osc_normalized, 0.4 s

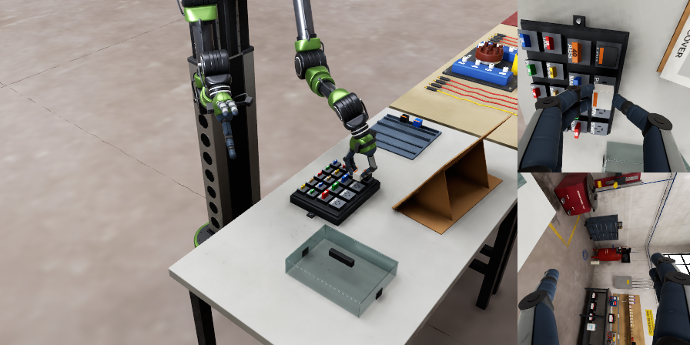R 504 -470 1258, 85 -49 -17, 15 -8 99, 126, tips 0 -75 146, 12 74 147, -12 74 147. L 589 -6 934, -5 0 -100, 99 11 -5, 22, tips 0 18 144, 12 -21 146, -12 -21 146. Base. Camera 1425 -1189 1966, -61 54 -58, 68 73 -4

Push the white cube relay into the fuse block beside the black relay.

[-0.001, 0.002, 0.001, 0.000, 0.000, 0.000, -1.00, 0.000, 0.000, 0.000, 0.000, 0.000, 0.000, 0.000, 0.000, 0.000, 0.001, 0.000, -0.053, 0.004, -0.004, -0.010, 0.89, 0.000, 0.000, 0.000, 0.000, 0.000, 0.000, 0.000, 0.000, 0.000, 0.000, 0.000, 0.000]
